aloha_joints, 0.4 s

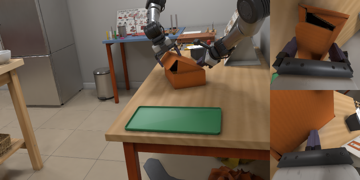R joints 24 25 -108 90 90 -23 48, 64 14 85, -47 67 -57, 34 73 59, 0. L joints -26 25 -88 99 -51 -81 16, -82 63 112, 43 4 -90, 90 8 43, 94. Torso joints 640. Base. Camera -218 -1288 469, -4 94 -35, 99 0 -12
[-0.447, 0.428, -1.544, 1.725, -0.891, -1.417, 0.276, 1.00, 0.416, 0.442, -1.888, 1.564, 1.566, -0.406, 0.832, 0.00, 0.640, 0.000, 0.000, 0.000]

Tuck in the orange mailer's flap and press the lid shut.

[-0.359, 0.470, -1.467, 1.849, -0.555, -1.376, 0.109, 1.00, 0.413, 0.438, -1.893, 1.553, 1.555, -0.402, 0.838, 0.00, 0.640, 0.000, 0.000, 0.000]
